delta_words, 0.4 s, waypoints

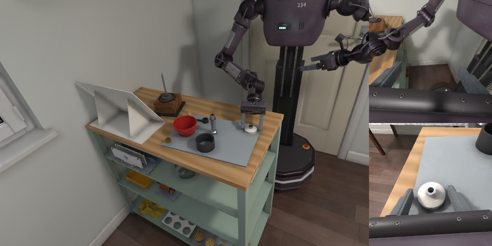R 207 669 838, -27 58 -77, -94 0 33, 67. L 515 486 1033, -66 35 66, 71 0 70, 110. Base. Camera 1574, -9 58 81, 99 15 0

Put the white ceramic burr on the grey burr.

R right 0 close 40 L right 0 B500500500
